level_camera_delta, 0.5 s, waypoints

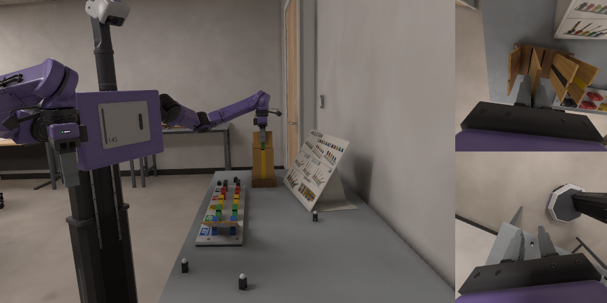R -353 171 660, 0 100 0, -58 0 82, 30. L 172 259 1622, 0 100 0, -10 0 -100, 9. Base. Camera 472, -1 19 98, 100 5 0

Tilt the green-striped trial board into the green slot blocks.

R500500500 L578427406521581506491 B500500500
